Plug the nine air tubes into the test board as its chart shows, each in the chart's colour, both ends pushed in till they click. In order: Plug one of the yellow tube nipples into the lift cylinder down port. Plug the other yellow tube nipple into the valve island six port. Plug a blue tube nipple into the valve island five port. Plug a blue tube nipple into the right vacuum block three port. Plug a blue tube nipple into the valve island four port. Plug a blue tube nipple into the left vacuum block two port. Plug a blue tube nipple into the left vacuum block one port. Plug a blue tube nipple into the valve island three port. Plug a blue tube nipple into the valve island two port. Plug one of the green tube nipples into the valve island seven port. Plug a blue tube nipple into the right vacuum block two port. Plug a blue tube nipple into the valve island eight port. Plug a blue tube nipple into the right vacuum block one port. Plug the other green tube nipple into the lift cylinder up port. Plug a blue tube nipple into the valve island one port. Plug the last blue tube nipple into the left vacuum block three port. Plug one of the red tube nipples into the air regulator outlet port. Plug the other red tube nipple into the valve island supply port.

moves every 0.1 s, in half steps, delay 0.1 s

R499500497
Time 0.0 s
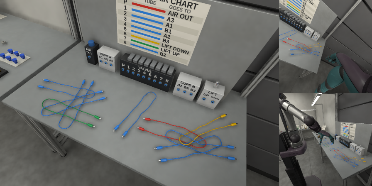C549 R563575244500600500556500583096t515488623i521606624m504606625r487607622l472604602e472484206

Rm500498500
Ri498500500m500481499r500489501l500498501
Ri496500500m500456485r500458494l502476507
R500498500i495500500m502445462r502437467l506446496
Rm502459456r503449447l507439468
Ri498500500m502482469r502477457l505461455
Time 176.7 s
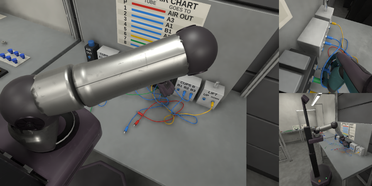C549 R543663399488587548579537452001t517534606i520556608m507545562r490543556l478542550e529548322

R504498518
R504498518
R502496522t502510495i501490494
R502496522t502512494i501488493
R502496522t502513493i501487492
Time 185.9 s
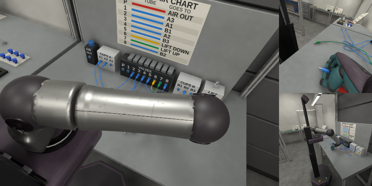C549 R494677341485592464407500537005t518530605i519557607m506543574r490540566l478539559e534567293

Ri500496501
Ri500501501
Rt500505499i501496498m500500499r500500499l501500499
Rt500512496i502491494m500500497r500500497l501500497
Rt501516494i503486492
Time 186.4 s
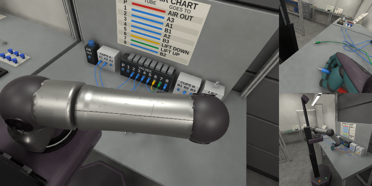C549 R494677341486592464407500537003t519531605i519554606m506543573r490540565l479539559e534567293

Rt500513494m500500497r500500497
Rt501514493i503484491m500500497r500500497l501500498
Rm500500497l501501498
Rm500500497r500500497l500500498
Rm500500497r500501497l500500498
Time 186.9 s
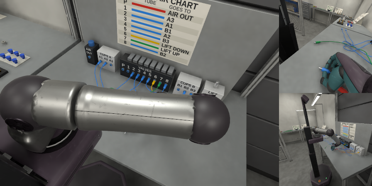C549 R495677341485592464407500537000t519534606i519555607m506543568r490540561l479540555e534567293

hold
R498504499m500500497r500501497l500501498
R498498499
R502478501
R503458503500496500500m500501499r500501499l500501499
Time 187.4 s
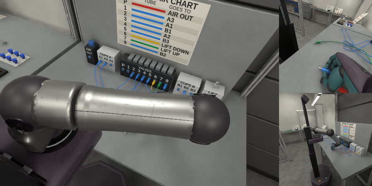C549 R495677341485592464407500537000t519534606i519555607m506543564r490541557l478541552e534567293

R508440507499482502500t500512493i503485491l500501499
R509434510500468504500t499507496i502489494m500501499l500501499
R514438514500458504500t499504497i502492496m500501499r499501499l500501499
R520446516500454504500e500482540
R523454519500450506500t500505496i500491494e500490551
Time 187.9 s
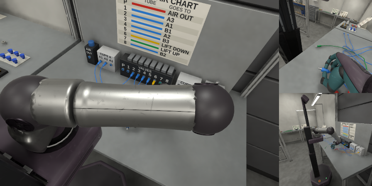C549 R497665343491592462402498518002t518534607i521555608m506545562r490542556l478542551e534560297

R526462521500450506500r500501500
R528468523500450506500
R529472524500450506500i500491495
R529478524498450506500
R530482522498450506500
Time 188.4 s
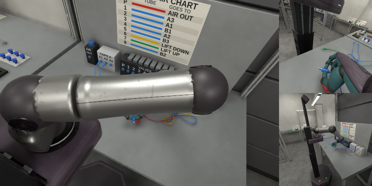C549 R504659348500592461401493485002t518534606i519555608m506545562r490543556l478542551e533559308

R530484522498450506500
R529486524498450506500
R529488524496450505500
R528490523496450505500
R528492521496450505500
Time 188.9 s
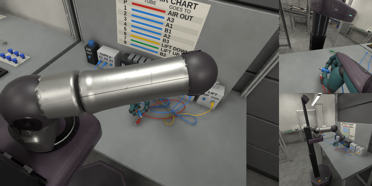C549 R509656352508592461411489456002t518534606i519555608m506545562r490543556l478542551e531559320

R528494521496450505500
R528494521497450503500
R528496521497450503500
R528496521497450503500
R528496521495450502500e484502543
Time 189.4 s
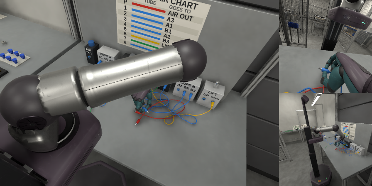C549 R516655357518591463431485429002t518534606i519555608m506545562r490543556l478542551e528559330

R529496519495450502500
R527498519495450502500e479490545
R527498519495450502500e473476550
R528496521493450502500
R528496521493450502500
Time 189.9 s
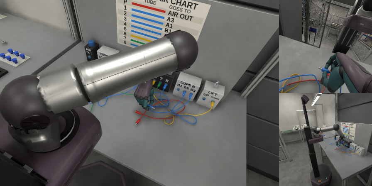C549 R523655361529590469462481410002t518534606i519555608m506545562r490543556l478542551e524557339

R528496521493450502500
R529498519493450502500
R529498519496450500500
R531498520494450500500
R531498520494450500500
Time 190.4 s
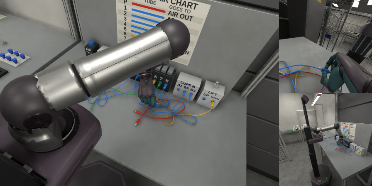C549 R529655366537590476494477403002t518534606i519555608m506545562r490543556l478542551e521554345

R531498520494450500500
R531498520494450498500
R531498520494450498500
R531498520494450498500
R533498521494450498500
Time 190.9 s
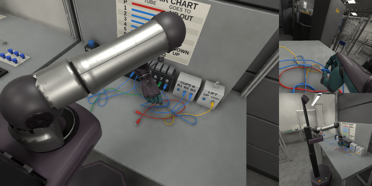C549 R535655370544589485523473407002t518534606i519555608m506545562r490543556l478542551e518551348

R533500521494450498500
R535500522495450496500
R535500522495450496500e496486499
R536502522497450497500e500488496
R538502523497450497500e500488494
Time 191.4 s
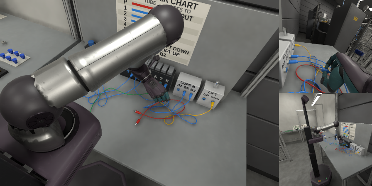C549 R543655376549587499555469422002t518534606i519555608m506545562r490543556l478542551e517548348

R540504524497450497500t501507495i503489493e500488494
R542506524496450494500t501505496i502491495
R544510525496450494500
R546516526496450494500t500506496i502490495
R547526524498452495500t500508495i502488493
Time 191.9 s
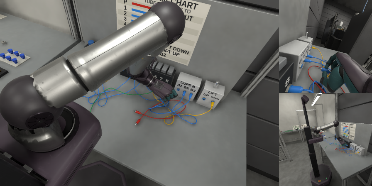C549 R551657381549586513576465446002t519534606i519555608m506545562r490543556l478542551e517547347

R547536522498458495500t500510494i502487492
R542536524499470497500t500512493i503485491
R536530529t501513492i503484489
R523518524t501514491
Rt500512492i503485490
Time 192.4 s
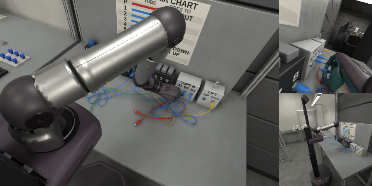C549 R559663387547586521585463462001t519534606i519555608m506545562r490543556l478542551e518551348

Rt500507495i502489493
Rt500504496i502492495
hold
hold
Rt500504497i500491495
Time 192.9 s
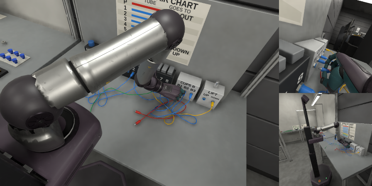C549 R560663388547586521585463462002t519534606i520556608m506545562r490543556l478542551e518551348

R499498497
hold
hold
R500496500500508500500
R501496503497516501500
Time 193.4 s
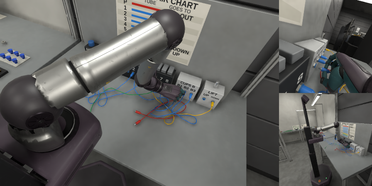C549 R560663388548586520584463461002t519534606i520555608m506545562r490543556l478542551e518551348

R502496505497516501500
R504498508
R503498510
R504498512
R503498514
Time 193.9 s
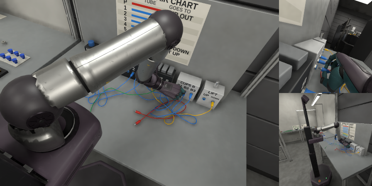C549 R561663389548586517582463456002t519534606i520555608m506545562r490543556l478542551e517552349

R505498515
R504498517
R504500518
R505500521t500505496i500490494
R504500523t501507495i501489493
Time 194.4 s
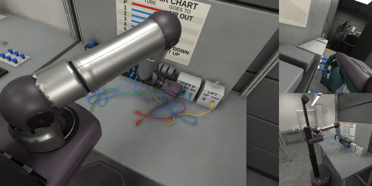C549 R562663392548586516582463456001t518534606i518555608m506545562r490543556l478542551e517554351

R503498520t502509495i503488493
R503498520t502510494i503486492
Rt502512493i503484490
R501500515t503513492i504483489
hold
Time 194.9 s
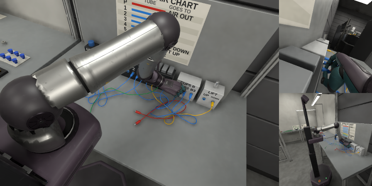C549 R563663394548586516581463456001t517535606i519556608m506545562r490543556l478542551e516554351

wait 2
R497498507t502507497i502491495e503504497
R496498505t500499500i500499500
R496500500t500497501i500502500
R494500498t500495501i499503500
Rt500491501i499510499m500499503r500499502l500499501
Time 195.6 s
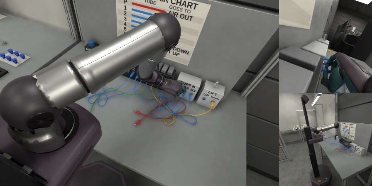C549 R562663394548586517582463456006t517532606i518559609m506545562r490543556l478542551e517554351

R492496493t500495500i499510499m500499506r500496504l501497503
R485478490i499509499m500500507r500499505l501498506
R470458482500502500500i500502500m500500506r500499503l501499504
R447446471501514503500i500499500m500500506r500501505l500500502
R423442460503528503500m500499504l500500502
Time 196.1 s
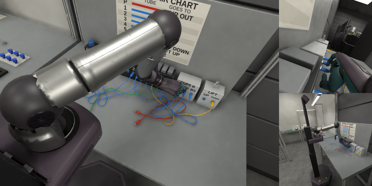C549 R559660393548586517582463456015t517527606i517569608m506544570r490541561l478540556e516550350

R409454453504540506500
R403468451504546506500i500499500m500500501r500500502
R405484451504550506500l500500502
R407494452506550507500r500499501
R413500454506552507500r500499501l501500501e502518507
